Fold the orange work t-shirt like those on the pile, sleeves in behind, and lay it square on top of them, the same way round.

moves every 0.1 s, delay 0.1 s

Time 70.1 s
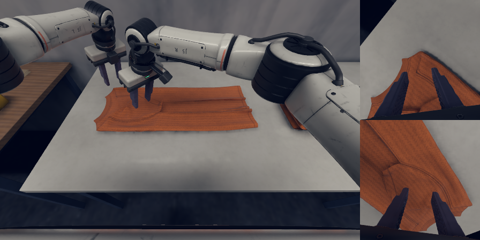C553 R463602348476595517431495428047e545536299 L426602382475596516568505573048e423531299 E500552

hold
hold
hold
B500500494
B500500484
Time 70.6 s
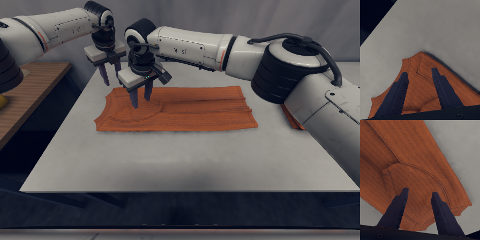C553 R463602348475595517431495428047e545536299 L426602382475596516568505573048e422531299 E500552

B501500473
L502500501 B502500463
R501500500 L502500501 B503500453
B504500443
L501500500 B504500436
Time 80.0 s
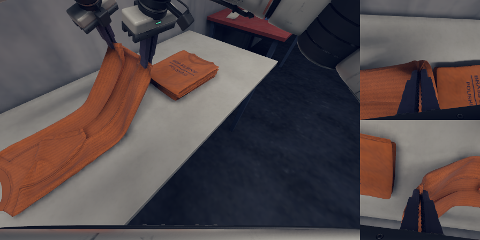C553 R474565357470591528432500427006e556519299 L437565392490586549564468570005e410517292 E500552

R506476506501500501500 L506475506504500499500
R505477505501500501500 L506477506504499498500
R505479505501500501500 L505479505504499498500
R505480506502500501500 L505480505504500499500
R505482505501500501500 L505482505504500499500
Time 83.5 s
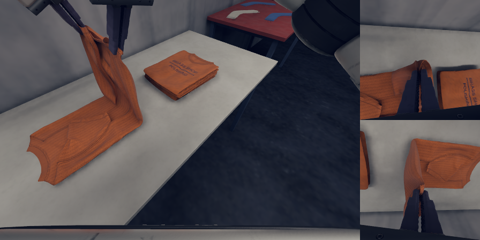C553 R458549343458589517433482428005e548513296 L421549378493584555563461567005e390511277 E500552

R481515482496499501500 L481514482497501499500
R481517483496499501500 L482517483497501499500
R482518483496499501500 L483518483497501499500
R483518484495500501500 L483519483
R484519484496500501500 L484519484498501499500
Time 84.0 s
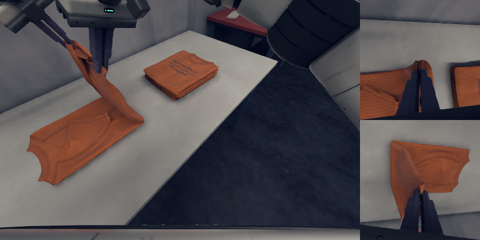C553 R447557333456589508434474429005e542518296 L410557368496586550564463568005e380516268 E500552

R485518486496500501500 L485519486497501499500
R486518487497499501500 L486518487e491506488
R488517488497499501500 L487517488498500499500e491505486
R489516489497499501500 L489515489498500499500
R490513491 L491514491
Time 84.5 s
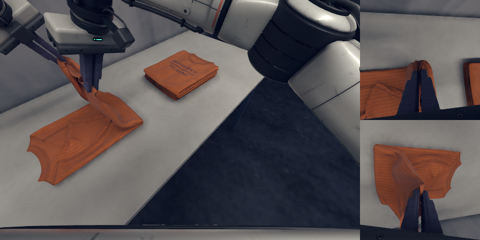C553 R439567325455589501435468431005e538523296 L402567360498588547564465569005e374521260 E500552

R492511493498500500500 L492512493499501500500
R496507496 L495506496
hold
hold
L500500500
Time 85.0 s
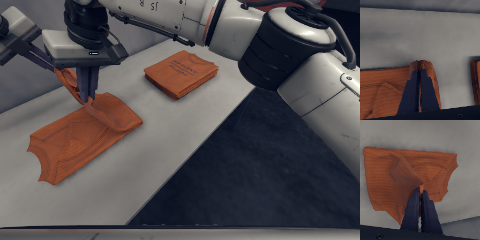C553 R436572322454589499436466431005e535526296 L398572357499589546564466568005e372524257 E500552

L500500500
R501499500 L501500501
B500500502
R501500500 L501500501 B500500504
R501500501500501500500 L502500501 B500500505
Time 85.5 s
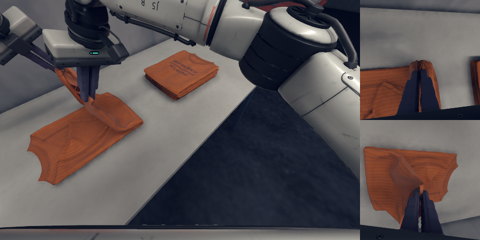C553 R436572322454589499436466431005e536526296 L399572357498589546564466568005e372523258 E500552

R502500502 L503500502500501500500 B500500506
R504500502500501500500 L505500504 B500500507
R505500502500501500500 L506500504500501500500 B500500509
R506500503500501500500 L507500505500501500500 B500500510
R507500504500502500500 L508500506500502500500 B500500511
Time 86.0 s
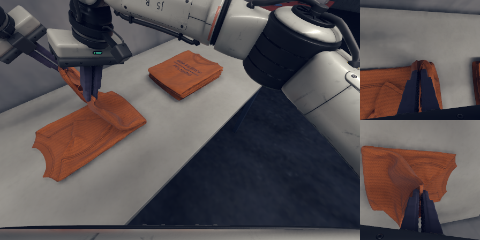C553 R438572323454589500434466433005e538526296 L401572359499589546565466568005e373523260 E500552

R508500504500502500500 L510500507500502500500 B500500513
R508500505500502500500 L512499507500502500500 B500500514
R509500505500502500500 L513499508500502500500 B500500515
R511500505500503500500 L514500509500503500500 B500500516
R512500506500503500500 L516500510501503500500 B500500517
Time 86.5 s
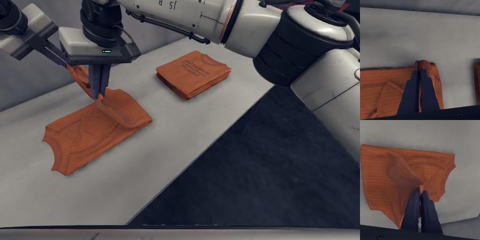C553 R443572326454589502432466435005e542526297 L407572363501589545568466565005e376522265 E500552

R512500506500503500500 L517500510501503500500 B500500518
R514500507499503500500 L517500510500503500500 B500500519
R514500507499503500500 L519500510500504500500 B500500520
R515500507500504500500 L520500511500504500500 B500500521
R516500506500504500500 L521500511500504500500 B500500522
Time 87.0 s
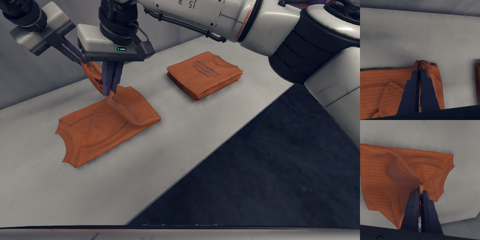C553 R450572329454589504428466440005e549526299 L417572368504589546572466560005e381521271 E500552

R517500507500504500500 L523500512500504500500 B500500522
R518500507500504500500 L524500512501504500500e514495514 B500500523
R519500507500504499500 L525499512501504500500 B500500524
R519500506500504499500 L525499511500505500500 B500500524
R519500506500505500500 L526500511500505500500 B500500524
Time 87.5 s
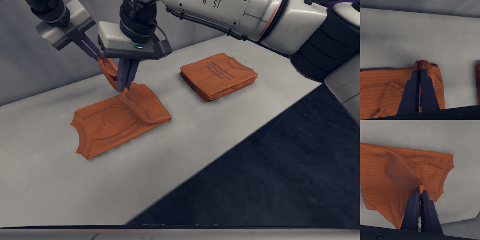C553 R459572333455589508423466445005e558526300 L430572375507589545577466554005e388519279 E500552

R520501507500505500500 L527500511500505499500 B500500524
R521500506499505500500 L528500510500505499500 B500500524
R521500505499505500500 L527500510500504500500 B500500525
R521500505500504500500 L528500510501504500500 B500500525
R521500505500504500500 L528499509501505500500 B500500525
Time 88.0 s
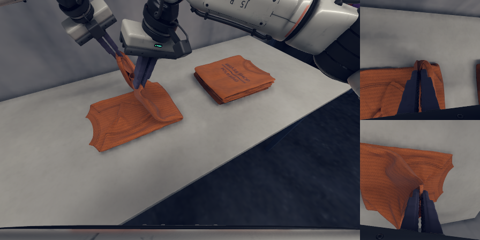C553 R470572336456589512419466453005e568526299 L445572380512589544581466548005e398519287 E500552

R521500504500505500500 L529500509500505500500 B500500524
R521500504500505500500 L529500508500505500500 B500500524
R522500504500505500500 L529500508500505500500 B500500524
R521500504500505499500e519496495 L529499507501505500500 B500500524
R521500503499504499500 L529500506501504500500 B500500523
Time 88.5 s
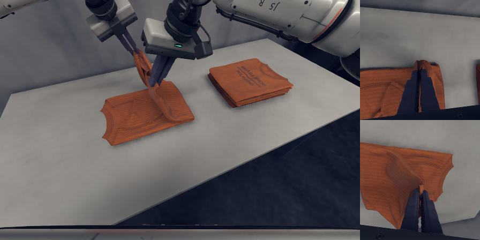C553 R482572338457589516415466461005e579527298 L461572385516589543585466540005e409519293 E500552

R520499502499504500500 L528500506500504500500 B500500523
R520500502500505500500 L528500506500505500500 B500500522
R520500502500505500500 L527500505500505500500 B500500522
R520500502500504500500 L527500504501504500500 B500500521
R519500501500504500500 L526500503501504500500 B500500520
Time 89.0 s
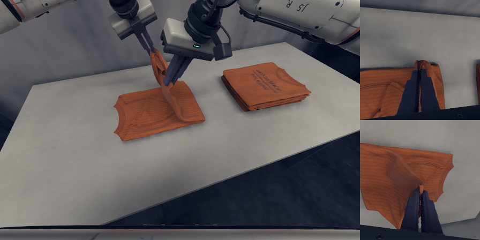C553 R493572340459589519412466468005e588526295 L476572388519589541588466532005e421520298 E500552

R518500500500504500500 L526500503500504500500 B500500519
R518500500500504500500 L525500503500504500500 B500500518
R517500500500504500500 L524500502500504500500 B500500517
R516500500500504500500 L522499502500504500500 B500500516
R515499500500503500500 L521499501501503500500 B500500514
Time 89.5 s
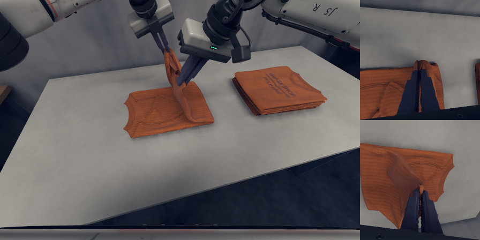C553 R503572340460589523409466475005e596527292 L490572389522589540591466525005e433521300 E500552

R515499499500503500500 L520500501501503500500 B500500513
R514500499499503500500 L519500501500503500500 B500500512
R512500500499502500500 L516500501500502500500 B500500512
R510500500500502499500 L514500500500502500500 B500500510
R509500499500502499500 L513500500500502500500 B500500509
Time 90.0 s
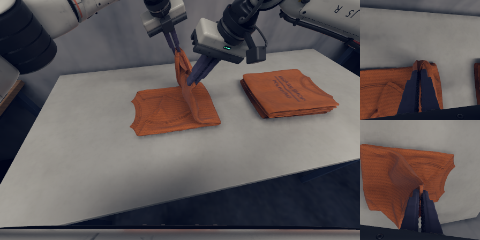C553 R510572340461589524408466480005e602527289 L499572389524589539592466520005e443522300 E500552

R509500499500502500500 L513500500500502500500 B500500507
R508500499500502501500 L511500500500502500500 B500500506
R507500499500502500500 L510500500 B500500504
R505500500 L508500500500501500500 B500500503
R504500500500501500500 L506500500
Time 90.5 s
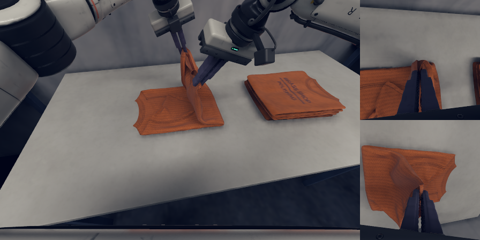C553 R515572339463589526407466483005e605527287 L506572389526589538592466517005e450523300 E500552

R503500499 L504500500501501500500
R503500499 L503500500
L502499500
hold
hold
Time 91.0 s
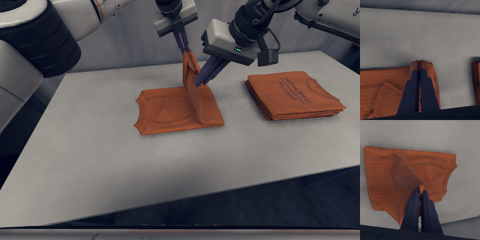C553 R516572339463589526407466484005e606527286 L508572389526589538593466516005e452523300 E500552

hold
L500500500
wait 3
R496503499500500499500 L496503499
R491507498500500498500 L491507498500500501500
R488510498500500497500 L487510498499500501500
R487511498500500497500 L487511498499500501500
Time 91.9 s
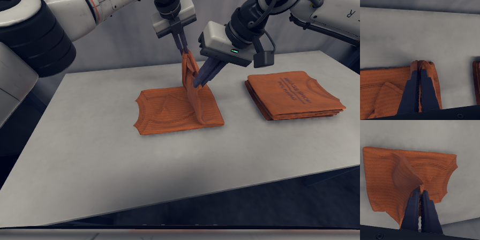C553 R514574338464589526407467484005e604527287 L506574389526589538593466516005e449523300 E500552

R486512498500500497500 L486512498499501502500
R485513497500500497500 L484513498499501502500
R483515497500500497500 L483515497
R482516497500500496500 L483516497499500502500
R482516497501500496500 L482517497498500502500
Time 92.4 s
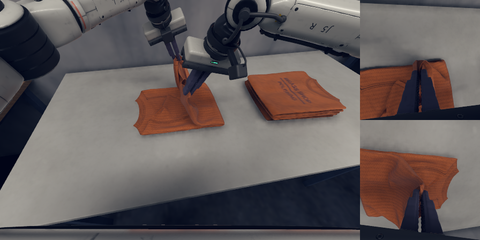C553 R506581337469592526405473484005e596528292 L498580388524590536594469516005e440525301 E500552

R482517496501500496500 L481517496498501502500
R481518496500500495500 L480518496499501502500
R480518497500500495500 L480519497499500503500
R480519497500500495500 L481520497498500503500
R481520497501500495500 L481519496
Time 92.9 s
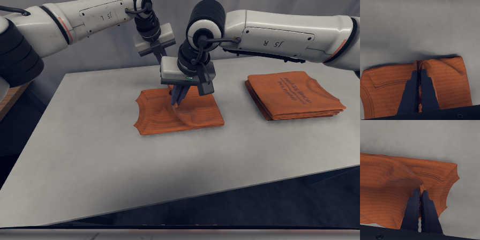C553 R496590335478594526403481484005e584529297 L488590386520592534595473516005e432529301 E500552

R481520496501500495500 L480520496499500502500
R480520496501500495500 L479521497500500502500
R481521496501500495500 L482521497500500502500
R482520497501500495500 L482521497
R483519497501500496500 L483519497499500502500
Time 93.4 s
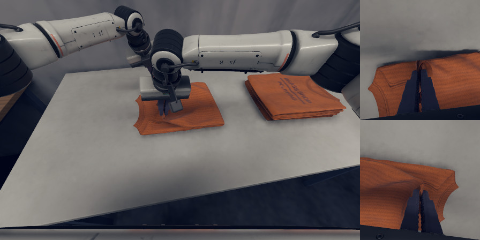C553 R485602334487595528402492484005e568532301 L477601384517593533596477516005e424533300 E500552

R484519497501500496500 L484518497
R485517497501500496500 L486517497500500502500
R487515498501500496500 L486516498
R488514498501500496500 L488514499
R490513498501500497500 L489513498
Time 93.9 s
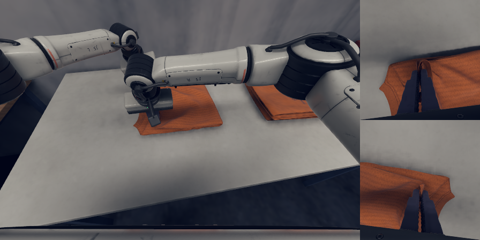C553 R477611332495596529401500484005e554536301 L469611383514594532597480516005e419537298 E500552

R491511498501500497500 L490512498
R491510499501500498500 L492510498
R492509499501500498500 L493509499
R494508499500500498500 L494508499
R495506499500500498500 L495507499
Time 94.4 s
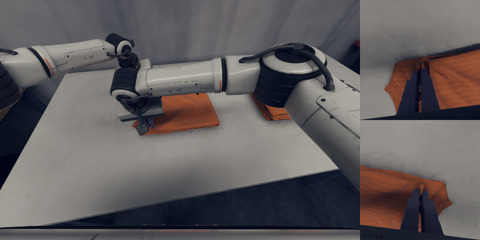C553 R472617331501595530401506484005e544539299 L464617382514594532597480516005e415540297 E500552

R496505499 L496505499
R497503499 L497503500
hold
hold
L500500500
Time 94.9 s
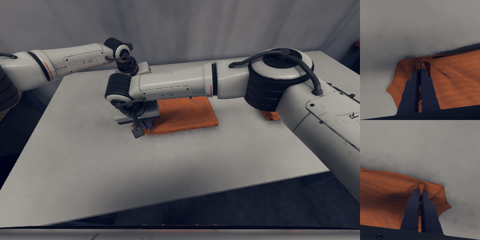C553 R470620331502595530402508484006e541540298 L462620382514594532597480516006e414541297 E500552

R500501500500500500508 L500500500500500500508
R498500500 L498500500500500501500
R496500500500500501516 L496499500499500503516
R496500499 L496499499499500504500
R496500499500500502524 L496499499500500504523
R495499499499500502500 L496499499500500503500
R496499499499500502508 L496499499499500503508
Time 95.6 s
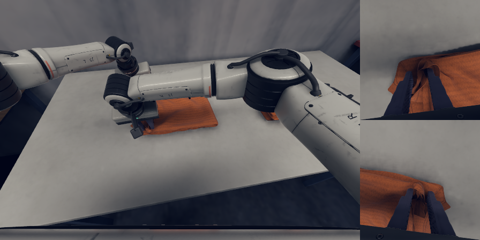C553 R469620331501595530401506484030e541540298 L460619381509594532598485516030e415540297 E500552

R496499499 L496500500499500503500
R496499500500500502500 L496500500499500503500
R493499499499500505500 L494499499
R492499499499500508500 L492498498500500501500
R492498499499500506500 L491498498
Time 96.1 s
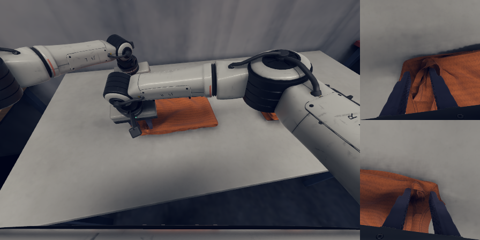C553 R466619330496596529401501484038e541541298 L458619381505595531598490516038e416539298 E500552

R491497498500500503500 L491497499
R492494498500500502500 L493494499
R495489499500499503500 L495490499
R498484500499499504500 L498485500
R501481501499500504500 L501481500
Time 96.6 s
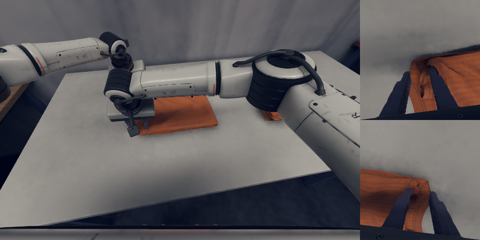C553 R462616330488595528402493484038e543540299 L454616380505595531598490516038e412538296 E500552

R504478501499500504500 L504478500
R507477501499500505500 L507477501
R509479501499500505500 L510479501
R510483502499500504500 L510482502
R506490501 L506490501
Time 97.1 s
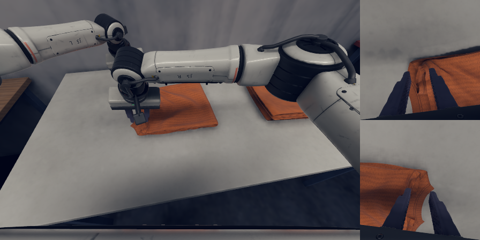C553 R464605330480594527403484484038e552536300 L456605381505595531598490516038e413532297 E500552

L502497501
R500501500
hold
hold
R500500500
R499500501500499500500 L497500499500499500500
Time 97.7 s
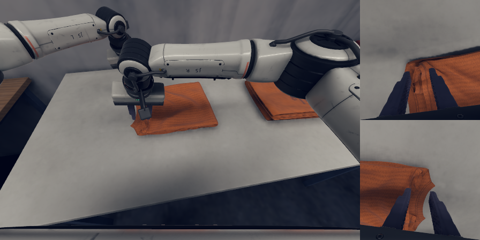C553 R466602330479594526403482484038e555535301 L458602381504595531598490516038e415531297 E500552

R498500502500497500500 L491500499500496501500
R496501503501494500504 L485500499499494502504
R495501504501492499500 L482501499499492503500
R495501506501491499500 L478501498499491503500
R494500506501489499500 L476501497498490503500
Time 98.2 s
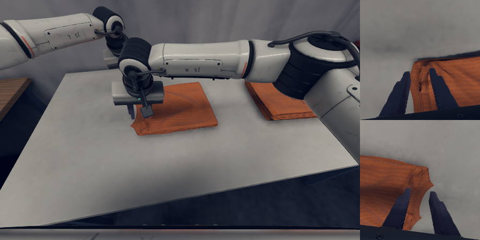C553 R465603332477594525404483476042e554535301 L452602381500595530597493525042e413531296 E500552

R494500506501488499506 L474501497498488504506
R493501507501488499500 L473501498499487504500e499494499
R493501508501488499500 L472501498499488504500
R493501507501488499500 L471500497498488504500
R493501507502488499506 L472501497498488505506
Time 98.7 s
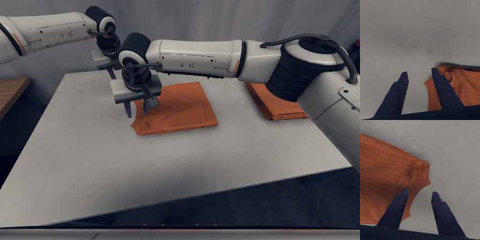C553 R461603335474594521412486455048e551536300 L438603379487596526589500545048e412529296 E500552

R494501506502488499500 L474501497498488504500
R494501505501489499500 L476501497499489504500
R495501506501491499500 L478501498499490504500
R496501505501492499504 L480501498499492503504
R496500504501493499500 L484501498499493502500
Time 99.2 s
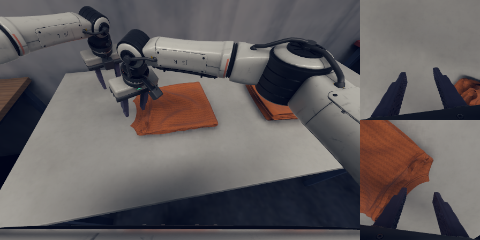C553 R458603339472594518423489437054e547538300 L424603378475595520577507563054e412529296 E500552

R497500503501495499500 L489500499499495502500
L496500500
hold
hold
hold
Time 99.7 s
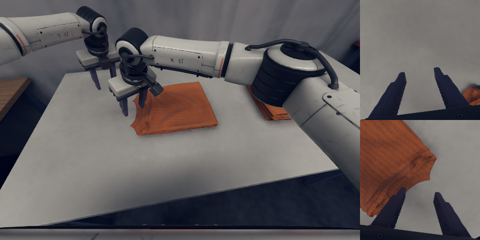C553 R457603340472594516428490432058e545538299 L419603377472594516573510568058e413530296 E500552

L500500500 B500500497
B500500487
B500500474
B500500461
L502500501 B500500449
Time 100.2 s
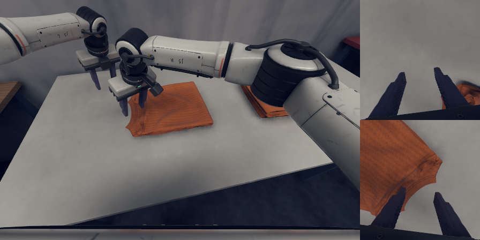C553 R457603340472595517428490432058e544538300 L419603377472594516573510568058e412530295 E500552

R501500500 B500500439
L502500500 B500500432
R501500500 B500500428
R501500500 B500500426
B500500426
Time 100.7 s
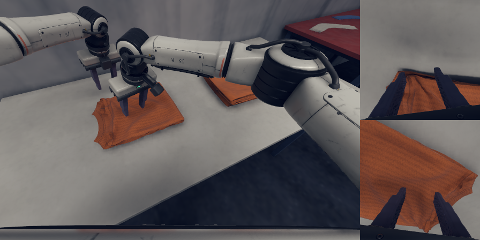C553 R457603340472594517428490432058e545538299 L420603377472595516573510568058e414530296 E500552

B500500430
B500500437
B500500445
R499500500 L499500500 B500500456
R499500500 L499500500 B500500468
